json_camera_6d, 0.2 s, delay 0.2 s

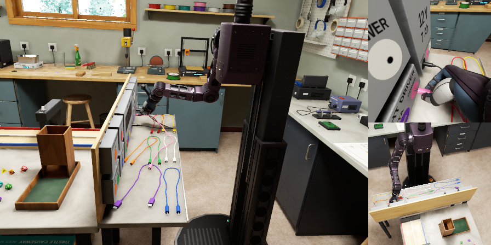R -243 -48 1497, -63 78 4, 2 -3 100, 2, tips 13 28 105, 14 49 106, 6 37 55, -8 36 49, -18 34 44. Base. Camera 611, 6 -93 -38
{"arm": {"position": [-0.243, -0.048, 1.497], "rotation": [-0.779, -0.628, -0.004, 0.023, -0.034, 0.999], "gripper": 0.002, "thumb": [0.013, 0.028, 0.105], "index": [0.014, 0.049, 0.106], "middle": [0.006, 0.037, 0.055], "ring": [-0.008, 0.036, 0.049], "little": [-0.018, 0.034, 0.044]}, "base": [0.000, 0.000, 0.000]}

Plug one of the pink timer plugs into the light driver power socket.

{"arm": {"position": [-0.246, -0.047, 1.496], "rotation": [-0.779, -0.627, -0.004, 0.022, -0.034, 0.999], "gripper": 0.000, "thumb": [0.015, 0.041, 0.101], "index": [0.015, 0.037, 0.102], "middle": [0.006, 0.037, 0.055], "ring": [-0.009, 0.036, 0.048], "little": [-0.018, 0.034, 0.045]}, "base": [0.000, 0.000, 0.000]}
